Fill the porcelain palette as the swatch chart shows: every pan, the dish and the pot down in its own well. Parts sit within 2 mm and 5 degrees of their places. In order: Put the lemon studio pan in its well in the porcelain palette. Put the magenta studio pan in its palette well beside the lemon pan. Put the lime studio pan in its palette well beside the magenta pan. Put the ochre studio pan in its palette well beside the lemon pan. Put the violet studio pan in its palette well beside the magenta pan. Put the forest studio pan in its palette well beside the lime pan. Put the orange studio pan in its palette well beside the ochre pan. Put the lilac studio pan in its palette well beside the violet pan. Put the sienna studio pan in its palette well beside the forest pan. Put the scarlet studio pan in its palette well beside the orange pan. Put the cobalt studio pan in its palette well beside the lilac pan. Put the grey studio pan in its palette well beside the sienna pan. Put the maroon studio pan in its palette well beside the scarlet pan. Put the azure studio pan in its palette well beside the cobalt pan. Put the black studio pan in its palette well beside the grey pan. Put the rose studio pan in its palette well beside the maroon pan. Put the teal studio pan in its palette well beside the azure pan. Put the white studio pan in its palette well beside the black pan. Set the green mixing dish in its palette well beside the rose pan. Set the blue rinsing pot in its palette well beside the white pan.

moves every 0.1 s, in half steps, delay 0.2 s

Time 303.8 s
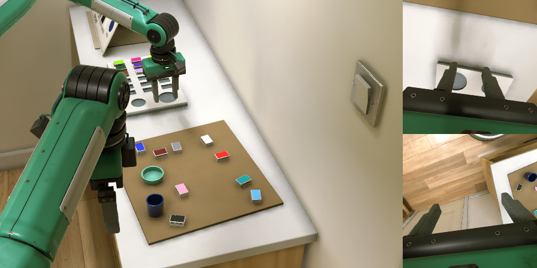C538 R466659416501600500487500599110e438629330 L480724576500600500406500466045e399645617

L579496391
L578498392500498500500e605494422
L578500395501496499500
L570502404
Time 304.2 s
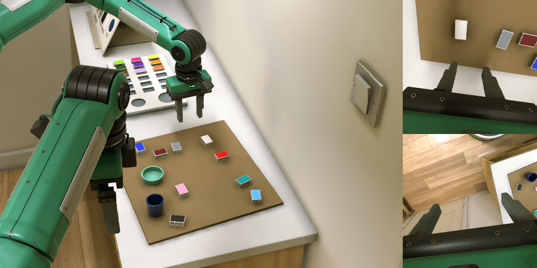C538 R466659416501600501487500599110e438629330 L495724556500600499406500465045e416644607

L561506417499498499500
L548512433
L536518449
L522522471e526512466
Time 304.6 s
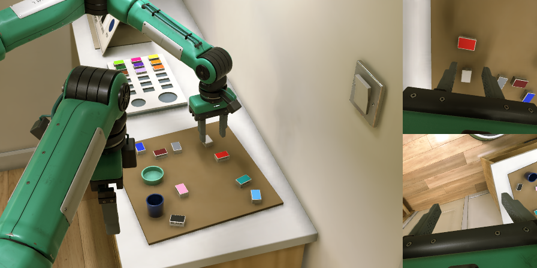C538 R466659415501600501487499599110e438629330 L509725536500600500407500462045e434645591

L508520488
L500510500
L497504503
hold
